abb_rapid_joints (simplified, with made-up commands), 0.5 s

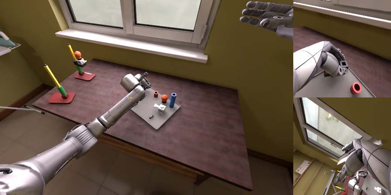R joints 23 68 8 115 -73 35 -105, 536 -240 540, 12 99 8, 99 -12 -2, 104, tips 9 -10 133, 25 112 135, 7 113 135, -11 113 131. L joints 37 16 -33 82 6 -56 91, 797 62 68, 33 -58 -74, -87 -49 0, 23, tips 15 -29 134, 26 -68 136, 7 -69 135, -11 -45 62. Torso joints 722. Base. Camera 136 5 622, 69 7 -72, 9 -100 0
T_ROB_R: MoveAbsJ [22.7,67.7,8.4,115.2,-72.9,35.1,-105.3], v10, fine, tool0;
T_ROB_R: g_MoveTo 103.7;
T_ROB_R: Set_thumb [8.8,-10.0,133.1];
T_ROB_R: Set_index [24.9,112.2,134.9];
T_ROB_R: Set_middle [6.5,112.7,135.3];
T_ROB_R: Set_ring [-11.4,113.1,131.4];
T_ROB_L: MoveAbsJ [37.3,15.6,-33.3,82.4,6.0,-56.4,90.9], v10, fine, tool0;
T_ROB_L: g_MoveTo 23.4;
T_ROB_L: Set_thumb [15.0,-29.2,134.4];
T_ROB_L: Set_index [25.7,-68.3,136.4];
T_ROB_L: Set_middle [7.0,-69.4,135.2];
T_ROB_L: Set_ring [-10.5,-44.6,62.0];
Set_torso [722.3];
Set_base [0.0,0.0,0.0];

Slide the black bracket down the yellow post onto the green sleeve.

T_ROB_R: MoveAbsJ [22.7,67.7,8.5,115.1,-72.8,35.2,-105.4], v10, fine, tool0;
T_ROB_L: MoveAbsJ [35.5,29.8,-27.7,97.1,23.2,-61.6,81.8], v300, fine, tool0;
T_ROB_L: g_MoveTo 9.0;
T_ROB_L: Set_thumb [16.0,-42.2,131.4];
T_ROB_L: Set_index [24.7,-60.0,134.0];
T_ROB_L: Set_middle [6.5,-65.0,133.7];
T_ROB_L: Set_ring [-11.5,-46.0,60.5];
